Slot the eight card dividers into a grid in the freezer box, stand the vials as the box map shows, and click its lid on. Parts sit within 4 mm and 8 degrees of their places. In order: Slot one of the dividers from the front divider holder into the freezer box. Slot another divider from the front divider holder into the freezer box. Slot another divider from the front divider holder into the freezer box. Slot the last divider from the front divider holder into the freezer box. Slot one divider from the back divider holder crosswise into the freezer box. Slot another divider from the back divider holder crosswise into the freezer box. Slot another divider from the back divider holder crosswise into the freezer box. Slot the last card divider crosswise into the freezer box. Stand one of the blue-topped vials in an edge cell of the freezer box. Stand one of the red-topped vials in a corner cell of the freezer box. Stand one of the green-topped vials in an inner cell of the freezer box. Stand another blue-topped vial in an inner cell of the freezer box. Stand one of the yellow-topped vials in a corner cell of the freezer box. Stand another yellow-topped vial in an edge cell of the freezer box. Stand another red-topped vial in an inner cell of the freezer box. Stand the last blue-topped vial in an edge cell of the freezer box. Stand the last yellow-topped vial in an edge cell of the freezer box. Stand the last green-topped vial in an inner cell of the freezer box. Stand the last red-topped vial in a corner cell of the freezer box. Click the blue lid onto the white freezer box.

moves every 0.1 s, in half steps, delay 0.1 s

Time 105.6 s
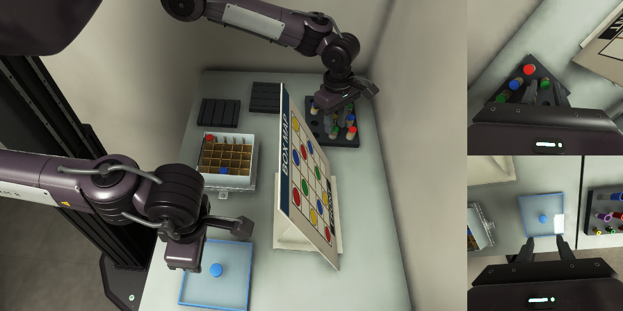C553 R479644300500600500489500401046e389580312 L561666391511598484416500445033e472583418

L498498500500500500483
hold
hold
hold
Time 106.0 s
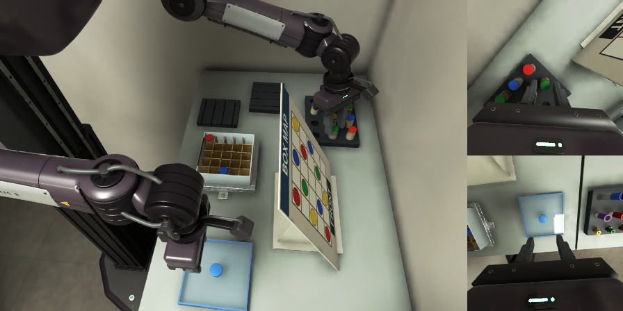C553 R479644300500600500489500401046e389580312 L561666391511598484416500445029e473583418

hold
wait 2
L496498499500500500495
hold
hold
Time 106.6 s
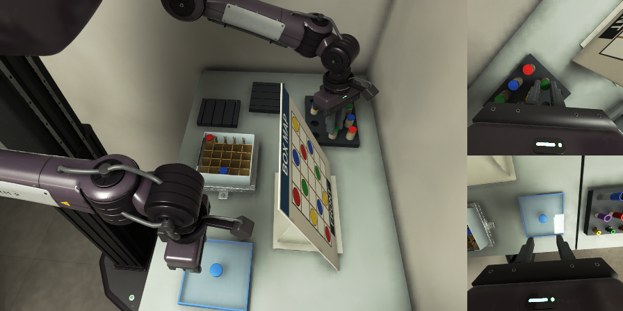C553 R479644300500600500489500401046e389580312 L561666391511598484416500445020e472583418

hold
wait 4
L496480501
L496458499
L496436499
